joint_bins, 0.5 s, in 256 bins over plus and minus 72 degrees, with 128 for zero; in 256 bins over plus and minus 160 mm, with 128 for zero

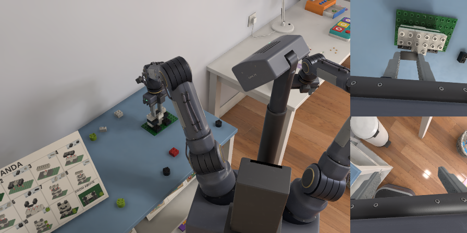R joints -11 21 16 96 -32 53 20, 509 -82 219, 37 13 -92, 33 -95 -1, 110. L joints 17 12 -28 98 -11 58 28, 334 502 118, 0 0 -100, 92 -40 -1, 31. Torso joints 413. Base. Camera -766 27 1193, 69 24 -68, 30 -95 -3

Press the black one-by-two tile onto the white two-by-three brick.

128 128 128 128 128 128 128 254 127 131 130 127 129 127 127 0 128 128 128 128
